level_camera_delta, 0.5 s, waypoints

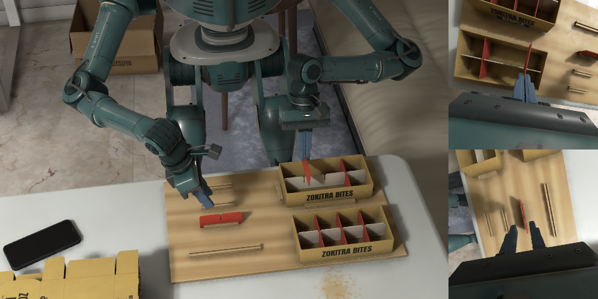R -87 1194 1150, 39 92 5, 11 1 -99, 26. L 139 1198 1284, 0 94 -34, -99 -4 -12, 0. Base. Camera 1301, -3 67 74, 100 4 0

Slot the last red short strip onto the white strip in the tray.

R498502499499500501500 L500502501501500499500 B500500500
